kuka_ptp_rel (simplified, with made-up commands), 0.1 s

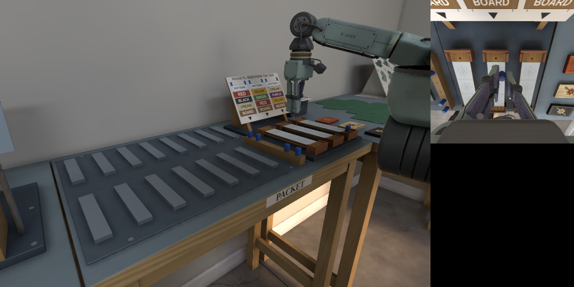R joints 83 104 -72 99 -72 105 -160, 635 -249 83, 0 1 -100, 1 -100 -1, 11. Torso joints 585. Base. Camera 151 440 260, 75 -55 -36, -59 -80 -1

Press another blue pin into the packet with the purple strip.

PTP_REL {A1 -0.42, A2 -0.34, A3 -0.78, A4 -3.17, A5 -1.27, A6 0.10, A7 -3.05}
GRIP(0.0)
